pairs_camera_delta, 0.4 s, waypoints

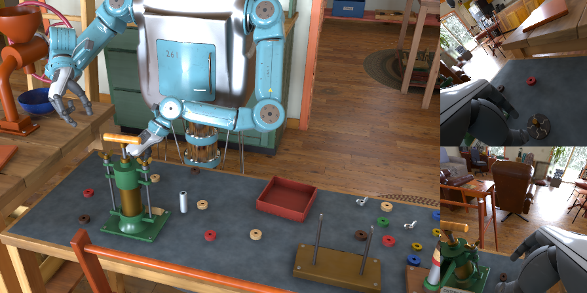R -375 -81 1129, 50 81 30, -49 55 -67, 27, tips 15 18 124, 15 76 126, 7 43 74. L -250 66 1284, -11 78 62, 75 -34 56, 13, tips 15 -27 125, 15 -66 125, 6 -44 74. Base. Camera 788, 0 -86 -51

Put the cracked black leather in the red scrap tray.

R: position x=+0 y=+0 z=+0 thumb thumb_x=+0 thumb_y=+0 thumb_z=+0 index index_x=+0 index_y=+0 index_z=+0 middle middle_x=+0 middle_y=+0 middle_z=-1 | L: position x=-9 y=-1 z=+3 rotation rx=-0.1 ry=-0.1 rz=+0.1 thumb thumb_x=+0 thumb_y=+0 thumb_z=+0 index index_x=+0 index_y=+0 index_z=+0 middle middle_x=+0 middle_y=-1 middle_z=+0 | base forward=+0 left=+0 turn_left=+0.0
